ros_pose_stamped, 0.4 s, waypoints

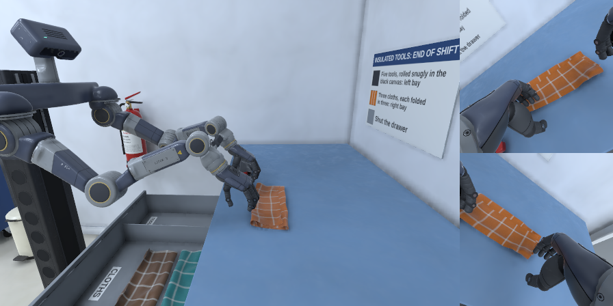R 716 -88 898, 0 8 -100, 100 2 0, 46, tips 14 16 124, 21 77 125, 4 78 126, -13 78 121, -27 79 109. L 710 110 897, 0 -9 -100, -100 -2 0, 45, tips 15 -17 124, 21 -77 125, 4 -77 125, -13 -78 121, -27 -80 109. Base. Camera 811 -772 1282, -17 94 -30, 99 16 -4
right_pose: {position: {x: 0.7160, y: -0.0879, z: 0.8982}, orientation: {x: -0.698, y: -0.715, z: -0.028, w: 0.027}}
right_gripper: {position: 0.0462}
right_thumb: {thumb_x: 0.0145, thumb_y: 0.0160, thumb_z: 0.1242}
right_index: {index_x: 0.0214, index_y: 0.0770, index_z: 0.1253}
right_middle: {middle_x: 0.0038, middle_y: 0.0775, middle_z: 0.1255}
right_ring: {ring_x: -0.0127, ring_y: 0.0776, ring_z: 0.1215}
right_little: {little_x: -0.0271, little_y: 0.0795, little_z: 0.1093}
left_pose: {position: {x: 0.7102, y: 0.1095, z: 0.8970}, orientation: {x: 0.714, y: -0.698, z: 0.033, w: 0.033}}
left_gripper: {position: 0.0454}
left_thumb: {thumb_x: 0.0146, thumb_y: -0.0168, thumb_z: 0.1244}
left_index: {index_x: 0.0212, index_y: -0.0770, index_z: 0.1252}
left_middle: {middle_x: 0.0038, middle_y: -0.0775, middle_z: 0.1254}
left_ring: {ring_x: -0.0126, ring_y: -0.0776, ring_z: 0.1215}
left_little: {little_x: -0.0271, little_y: -0.0802, little_z: 0.1093}
base: {forward: 0.0000, left: 0.0000, turn_left: 0.000}

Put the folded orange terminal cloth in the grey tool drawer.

right_pose: {position: {x: 0.7139, y: -0.0939, z: 0.8991}, orientation: {x: -0.698, y: -0.715, z: -0.031, w: 0.029}}
right_gripper: {position: 0.0464}
right_thumb: {thumb_x: 0.0146, thumb_y: 0.0164, thumb_z: 0.1242}
right_index: {index_x: 0.0213, index_y: 0.0764, index_z: 0.1253}
right_middle: {middle_x: 0.0039, middle_y: 0.0772, middle_z: 0.1255}
right_ring: {ring_x: -0.0126, ring_y: 0.0771, ring_z: 0.1215}
right_little: {little_x: -0.0272, little_y: 0.0794, little_z: 0.1093}
left_pose: {position: {x: 0.7080, y: 0.1037, z: 0.8991}, orientation: {x: 0.714, y: -0.698, z: 0.032, w: 0.030}}
left_gripper: {position: 0.0452}
left_thumb: {thumb_x: 0.0147, thumb_y: -0.0166, thumb_z: 0.1244}
left_index: {index_x: 0.0212, index_y: -0.0771, index_z: 0.1253}
left_middle: {middle_x: 0.0038, middle_y: -0.0768, middle_z: 0.1253}
left_ring: {ring_x: -0.0126, ring_y: -0.0777, ring_z: 0.1215}
left_little: {little_x: -0.0272, little_y: -0.0803, little_z: 0.1093}
base: {forward: 0.0161, left: 0.0172, turn_left: -0.006}
